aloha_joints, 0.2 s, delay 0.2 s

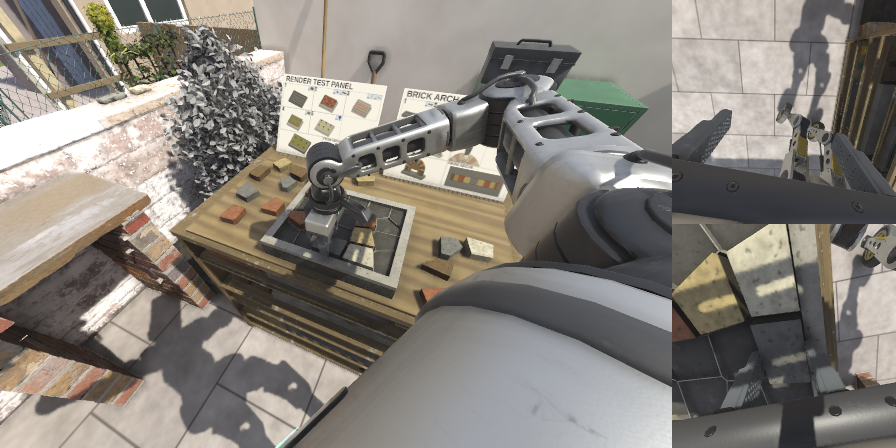R joints 88 58 -106 117 -99 75 28, 376 -233 82, 0 0 -100, -54 84 0, 45. L joints 149 79 -119 107 -71 115 -131, 330 400 359, 0 0 -100, 33 -94 0, 110. Torso joints 447. Base. Head -37 47. Camera 104 -48 499, 54 -41 -73, -60 -80 0
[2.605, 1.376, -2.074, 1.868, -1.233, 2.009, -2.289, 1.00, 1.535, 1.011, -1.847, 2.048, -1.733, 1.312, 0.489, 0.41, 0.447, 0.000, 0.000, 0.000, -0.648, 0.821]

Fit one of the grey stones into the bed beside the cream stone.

[2.605, 1.376, -2.074, 1.868, -1.233, 2.009, -2.289, 1.00, 1.530, 1.010, -1.849, 2.045, -1.738, 1.307, 0.489, 0.32, 0.447, 0.000, 0.000, 0.000, -0.647, 0.821]
